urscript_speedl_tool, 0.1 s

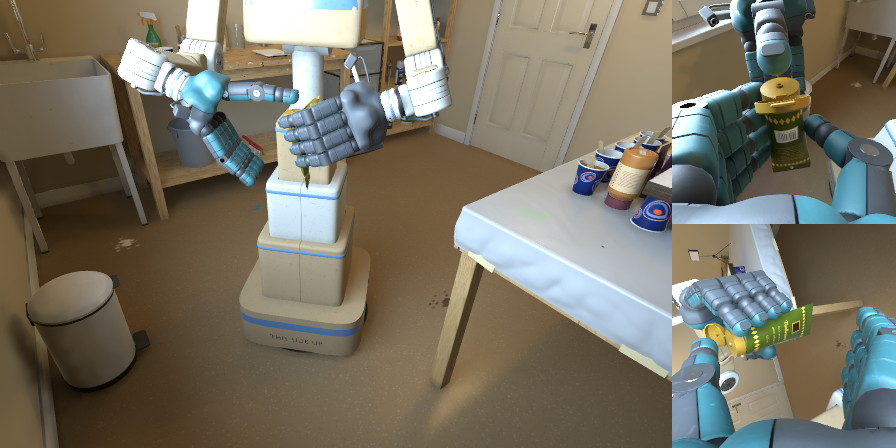R -136 281 782, 88 48 -5, -48 88 2, 156, tips 0 -96 180, 43 93 184, 14 93 184, -14 93 184, -43 93 184. L -61 281 777, -91 39 12, 16 8 98, 42, tips 0 38 180, 43 -30 183, 14 -30 183, -14 -30 183, -43 -30 183. Camera 524, 2 54 84, 100 -3 0

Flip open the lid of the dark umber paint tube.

speedl(in_tool([-0.007, 0.114, -0.152, 0.00, 0.00, 0.00]), a=5) # right
rq_move(0) # right
set_thumb([0.000, 0.000, 0.000]) # right
set_index([0.000, 0.000, 0.000]) # right
set_middle([0.000, 0.000, 0.000]) # right
set_ring([0.000, 0.000, 0.000]) # right
set_little([0.000, 0.000, 0.000]) # right
speedl(in_tool([-0.037, 0.022, -0.063, 0.04, -0.17, -0.09]), a=5) # left
rq_move(211) # left
set_thumb([0.000, 0.000, 0.000]) # left
set_index([0.000, 0.000, 0.000]) # left
set_middle([0.000, 0.000, 0.000]) # left
set_ring([0.000, 0.000, 0.000]) # left
set_little([0.000, 0.000, 0.000]) # left
